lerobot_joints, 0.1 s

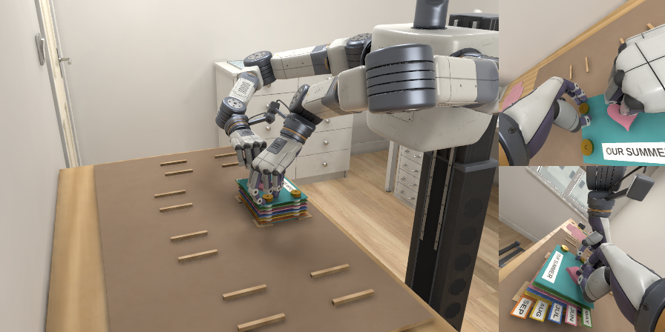R joints 73 51 -92 107 141 -33 -75, 461 -34 76, 0 51 -86, 0 86 51, 0, tips 21 44 81, 17 50 125, 6 43 75, -10 40 66, -22 39 60. L joints 102 23 -112 121 57 -86 121, 480 51 74, 0 -2 -100, -95 -30 0, 29, tips 15 -25 124, 24 -68 125, 6 -69 125, -10 -40 66, -21 -39 60. Torso joints 671. Base. Camera 815 876 518, -31 -87 -39, -94 34 -2
{"right_j1.pos": 73.4, "right_j2.pos": 51.0, "right_j3.pos": -91.7, "right_j4.pos": 106.7, "right_j5.pos": 141.2, "right_j6.pos": -33.0, "right_j7.pos": -75.1, "right_grip.pos": 0, "right_thumb_x.pos": 20.7, "right_thumb_y.pos": 44.2, "right_thumb_z.pos": 80.7, "right_index_x.pos": 16.7, "right_index_y.pos": 50.4, "right_index_z.pos": 125.2, "right_middle_x.pos": 6.0, "right_middle_y.pos": 43.1, "right_middle_z.pos": 74.7, "right_ring_x.pos": -10.1, "right_ring_y.pos": 39.9, "right_ring_z.pos": 66.3, "right_little_x.pos": -22.2, "right_little_y.pos": 38.9, "right_little_z.pos": 59.8, "left_j1.pos": 101.8, "left_j2.pos": 22.6, "left_j3.pos": -111.9, "left_j4.pos": 120.6, "left_j5.pos": 56.9, "left_j6.pos": -85.8, "left_j7.pos": 121.0, "left_grip.pos": 30, "left_thumb_x.pos": 15.3, "left_thumb_y.pos": -24.5, "left_thumb_z.pos": 124.0, "left_index_x.pos": 23.5, "left_index_y.pos": -68.1, "left_index_z.pos": 125.3, "left_middle_x.pos": 5.6, "left_middle_y.pos": -68.7, "left_middle_z.pos": 125.0, "left_ring_x.pos": -9.9, "left_ring_y.pos": -40.1, "left_ring_z.pos": 65.6, "left_little_x.pos": -21.0, "left_little_y.pos": -38.8, "left_little_z.pos": 59.5, "t1.pos": 671.2, "forward.pos": 0.0, "left.pos": 0.0, "turn_left.pos": 0.0}

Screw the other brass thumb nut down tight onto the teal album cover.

{"right_j1.pos": 73.5, "right_j2.pos": 50.9, "right_j3.pos": -91.9, "right_j4.pos": 106.6, "right_j5.pos": 141.1, "right_j6.pos": -33.0, "right_j7.pos": -75.0, "right_grip.pos": 0, "right_thumb_x.pos": 21.3, "right_thumb_y.pos": 44.5, "right_thumb_z.pos": 80.8, "right_index_x.pos": 16.7, "right_index_y.pos": 52.7, "right_index_z.pos": 125.3, "right_middle_x.pos": 6.3, "right_middle_y.pos": 43.3, "right_middle_z.pos": 75.1, "right_ring_x.pos": -10.1, "right_ring_y.pos": 39.9, "right_ring_z.pos": 66.2, "right_little_x.pos": -22.2, "right_little_y.pos": 39.0, "right_little_z.pos": 59.8, "left_j1.pos": 100.7, "left_j2.pos": 15.2, "left_j3.pos": -110.2, "left_j4.pos": 112.5, "left_j5.pos": 68.5, "left_j6.pos": -97.6, "left_j7.pos": 139.1, "left_grip.pos": 29, "left_thumb_x.pos": 15.4, "left_thumb_y.pos": -25.1, "left_thumb_z.pos": 124.7, "left_index_x.pos": 23.5, "left_index_y.pos": -67.1, "left_index_z.pos": 125.3, "left_middle_x.pos": 6.4, "left_middle_y.pos": -68.6, "left_middle_z.pos": 125.7, "left_ring_x.pos": -10.0, "left_ring_y.pos": -40.1, "left_ring_z.pos": 65.2, "left_little_x.pos": -20.6, "left_little_y.pos": -38.7, "left_little_z.pos": 59.5, "t1.pos": 670.3, "forward.pos": 0.0, "left.pos": 0.1, "turn_left.pos": 0.0}
